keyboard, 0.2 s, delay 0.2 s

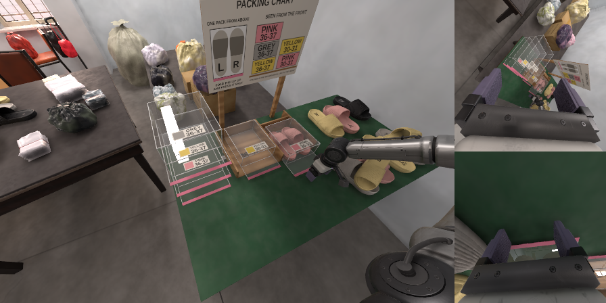R 414 636 370, 0 100 0, -91 0 -41, 78. L -339 4 105, -6 76 64, 45 -56 70, 94. Base. Head -36 52. Camera 658, 0 79 62, 100 0 0

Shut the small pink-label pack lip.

R> a3 w7
